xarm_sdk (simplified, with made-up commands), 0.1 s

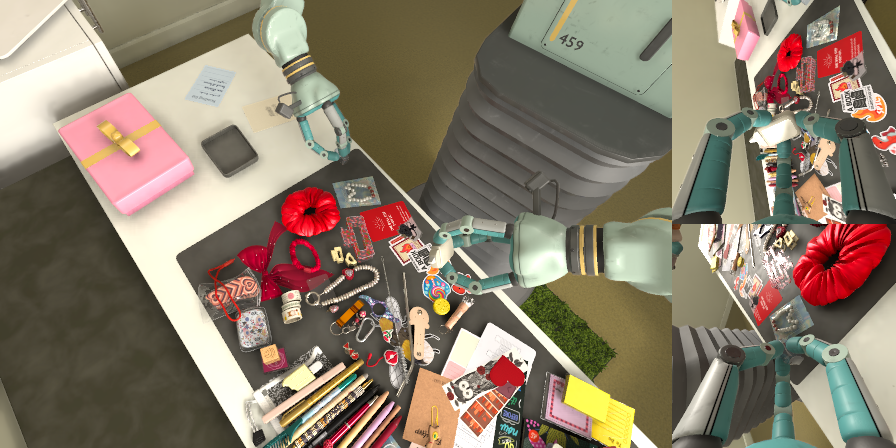R 358 -297 60, 15 77 -62, -14 -61 -78, 7, tips 0 -9 143, 12 5 145, -12 5 145. L 444 -24 160, 34 -75 -57, -86 0 -51, 31, tips 0 22 145, 21 -12 145, -21 -12 145. Camera 722 -20 664, -36 -27 -90, -66 75 4
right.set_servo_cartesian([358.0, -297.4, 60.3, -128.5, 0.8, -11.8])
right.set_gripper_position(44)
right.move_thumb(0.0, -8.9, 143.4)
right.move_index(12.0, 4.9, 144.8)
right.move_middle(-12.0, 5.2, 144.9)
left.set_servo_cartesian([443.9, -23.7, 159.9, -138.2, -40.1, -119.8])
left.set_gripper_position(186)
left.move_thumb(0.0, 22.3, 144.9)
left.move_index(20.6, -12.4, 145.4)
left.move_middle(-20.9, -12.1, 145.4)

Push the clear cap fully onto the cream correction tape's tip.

right.set_servo_cartesian([386.5, -268.8, 91.2, -130.4, 7.7, -17.3])
right.set_gripper_position(152)
right.move_thumb(0.0, 12.2, 128.7)
right.move_index(-22.0, -11.3, 115.7)
right.move_middle(22.0, -11.9, 115.9)
left.set_servo_cartesian([444.2, -23.3, 160.0, -138.1, -40.0, -120.0])
left.set_gripper_position(97)
left.move_thumb(0.0, -1.7, 132.7)
left.move_index(-18.2, 4.8, 117.4)
left.move_middle(17.3, 5.7, 117.4)
